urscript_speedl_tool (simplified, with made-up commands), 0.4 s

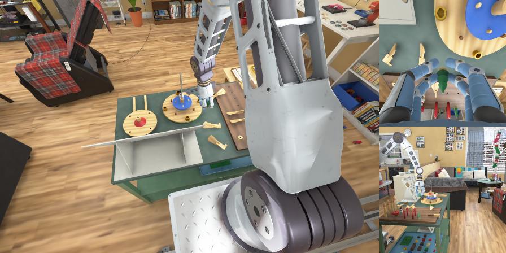R 85 589 547, 14 99 4, -27 0 96, 12, tips 18 -15 147, 18 14 146, -18 16 147, -18 -17 147. Base. Camera 703, 0 82 57, 100 0 0

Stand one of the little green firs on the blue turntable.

speedl(in_tool([0.259, 0.066, -0.056, -0.08, 0.00, -0.47]), a=5)
rq_move(230)
set_thumb([0.000, 0.000, 0.000])
set_index([0.000, 0.000, 0.000])
set_middle([0.000, -0.003, -0.001])
set_ring([0.000, 0.003, -0.001])
set_base([0.000, 0.000, 0.000])
